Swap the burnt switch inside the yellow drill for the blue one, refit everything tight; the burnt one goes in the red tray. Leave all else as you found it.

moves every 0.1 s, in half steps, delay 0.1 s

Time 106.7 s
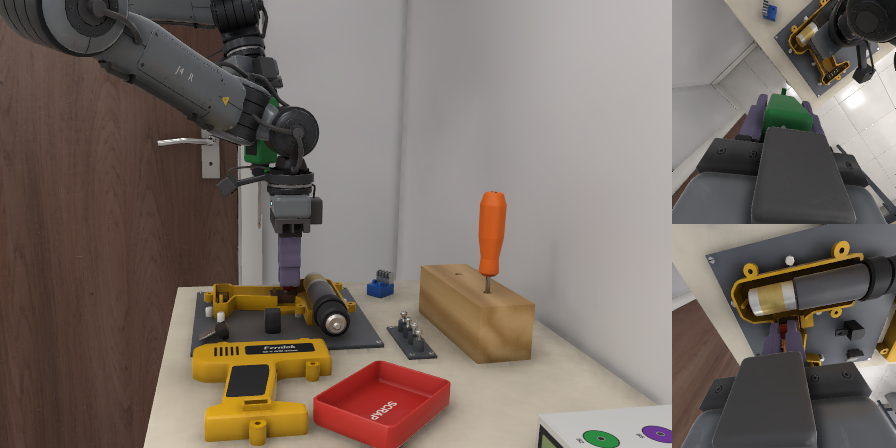C511 R489563471500600500517500401011e439476408 L477516510524595478436499423046e394454566

R517464505500464500500
R519480507500446502500
R518490509500434502500
R518496509500430500500
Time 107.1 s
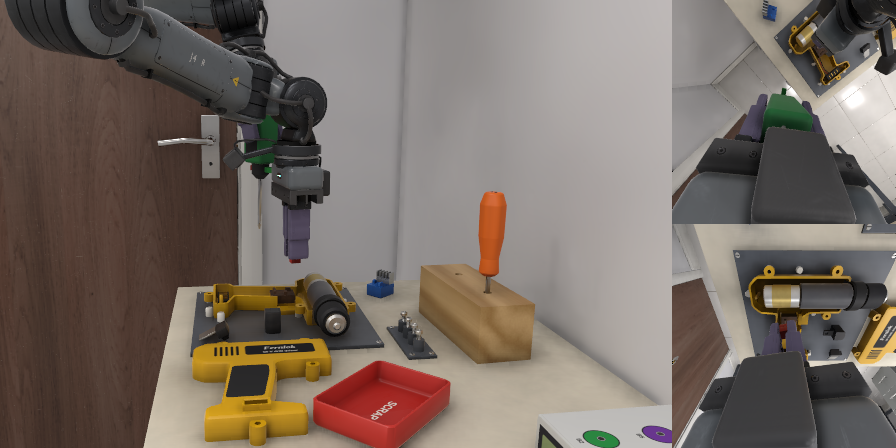C511 R492555472500600500541500409011e445478403 L477516509524595478436499423046e394454566

R522498509500428500500
R522500509500426500500
R524500510500428500500
R522500510500428500500
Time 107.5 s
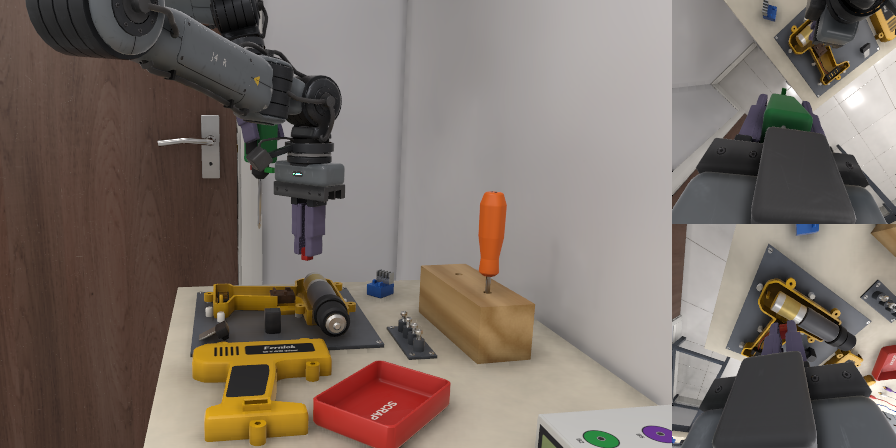C511 R497554474500600500583500444011e450478401 L477516509524595478436499423046e394454566

R524498510502428500500
R522500510502428500500
R524500510500428500500
R524500510500428500500
